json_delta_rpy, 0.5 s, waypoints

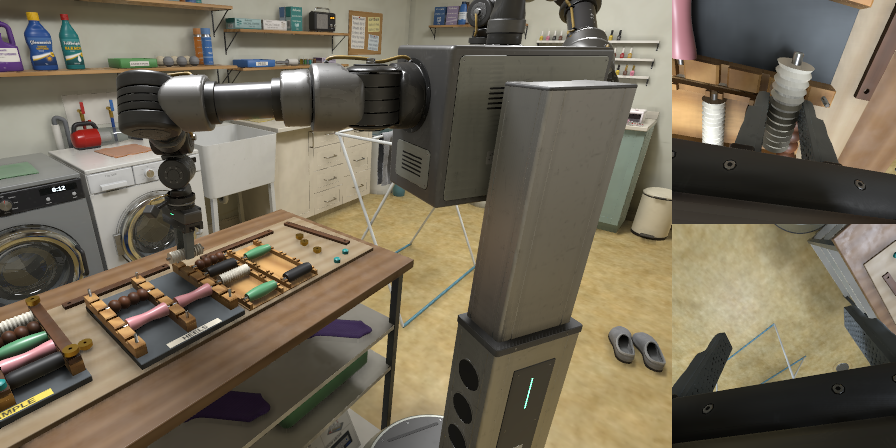R 339 -188 453, 0 0 -100, 0 100 0, 110. L 384 605 101, -3 5 -100, 89 45 0, 29. Base. Camera -610 589 582, 85 -34 -40, -36 -93 1

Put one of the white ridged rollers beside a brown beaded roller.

{"right": {"position": {"x": -0.2, "y": 0.5, "z": 0.1}}, "left": {"position": {"x": -5.2, "y": 58.6, "z": -22.7}, "rotation": {"roll": 2.0, "pitch": 0.7, "yaw": 0.0}, "grip": 0.00}}
